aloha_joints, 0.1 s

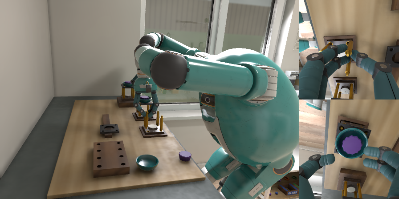R joints 131 84 -82 131 110 -86 54, 391 -193 146, 0 0 -100, 93 36 0, 48, tips 0 -33 130, 12 32 131, -12 32 130. L joints 121 49 -72 112 -76 93 89, 410 34 114, -9 1 -100, 100 -2 -9, 1, tips 0 10 145, 12 -11 147, -12 -4 145. Torso joints 343. Base. Camera 527 839 407, -15 -95 -28, -99 14 5
[2.115, 0.860, -1.253, 1.954, -1.318, 1.622, 1.554, 0.01, 0.000, 0.010, 0.145, 0.012, -0.011, 0.147, -0.012, -0.004, 0.145, 2.281, 1.461, -1.435, 2.285, 1.920, -1.505, 0.944, 0.38, 0.000, -0.033, 0.130, 0.012, 0.032, 0.131, -0.012, 0.032, 0.130, 0.343, 0.000, 0.000, 0.000]

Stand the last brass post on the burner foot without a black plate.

[2.123, 0.829, -1.276, 1.961, -1.325, 1.593, 1.589, 0.00, 0.000, 0.005, 0.143, 0.012, -0.003, 0.144, -0.012, -0.004, 0.145, 2.282, 1.461, -1.434, 2.285, 1.921, -1.505, 0.945, 0.38, 0.000, -0.032, 0.130, 0.012, 0.032, 0.131, -0.012, 0.031, 0.130, 0.343, 0.000, 0.000, 0.000]
